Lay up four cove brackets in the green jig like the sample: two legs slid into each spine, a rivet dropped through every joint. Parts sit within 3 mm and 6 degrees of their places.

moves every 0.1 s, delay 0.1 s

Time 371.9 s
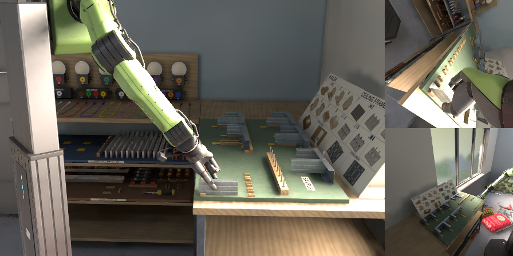C516 R514640546553581474517519597015t516530624i524560626m506559625r490540566e447536518

Ri500494500m500495500
Rt500504500i500494500m500495500
Rt500504500i500495499m500495500
Rt500504500
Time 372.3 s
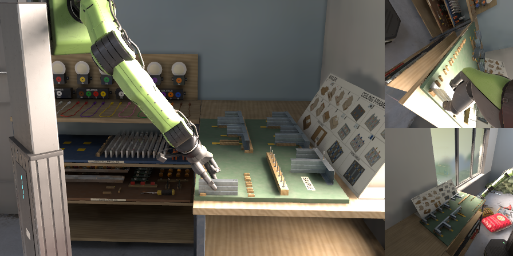C516 R514640546553581474517519597004t515534624i524553626m506553625r490540566e447536518

Rt500504500
Rt500503499i499499500m500498499
Rt501511496i498495498m499495497r500500498
Rt502518493i497491496m499491495r500500497
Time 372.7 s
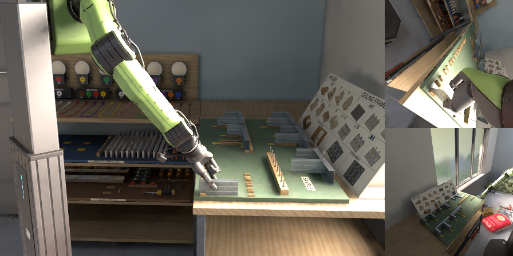C516 R514640546553581474517519597000t515537624i524551625m507551625r490540566e447536518

Rt502519493i497490496m499491495
Rm499491495r500500497
Rt502519492r500500497
hold
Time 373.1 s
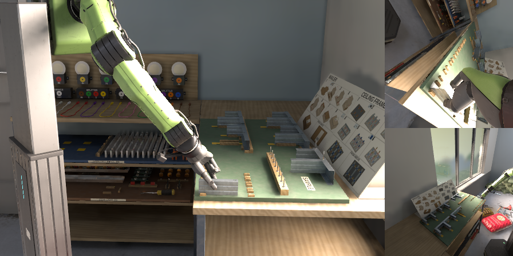C516 R514640546553581474517519597000t515538624i523550625m506550625r490540563e447536518

Rr500500497
R500499501
R501496501499500501500
R501493501497499502500i498490496r500501498
R501491502494500503500
